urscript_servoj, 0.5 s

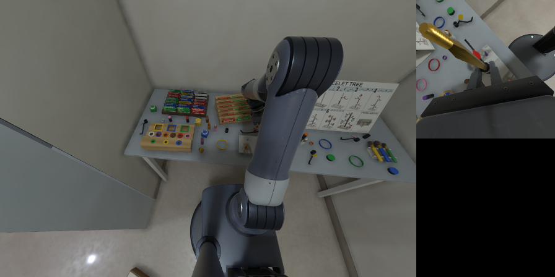R joints 5 36 92 -34 73 133, 425 -150 184, -31 -51 -80, -86 52 0, 20. Torso joints 510. Base. Camera 11 152 742, 54 -1 -84, -1 -100 0
servoj([0.0816, 0.6331, 1.6134, -0.5970, 1.2757, 2.3237])
rq_move(209)
set_torso([0.510])
set_base([0.000, 0.000, 0.0000])

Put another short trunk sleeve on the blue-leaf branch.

servoj([0.0825, 0.6493, 1.6166, -0.6008, 1.2588, 2.3347])
rq_move(179)
